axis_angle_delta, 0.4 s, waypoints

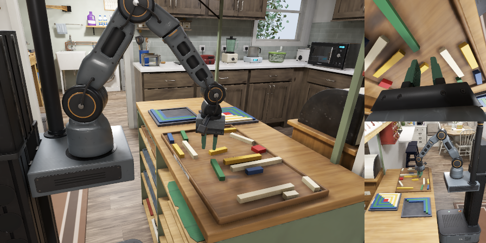R 462 -87 69, 0 0 -100, -86 52 0, 26. Base. Camera 103 -757 435, 33 88 -35, 94 -35 2

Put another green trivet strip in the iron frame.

position: -0.5 -7.7 -0.8; rotation: -0.02 -0.01 1.00 14.9
base: 0.0 0.0 0.0
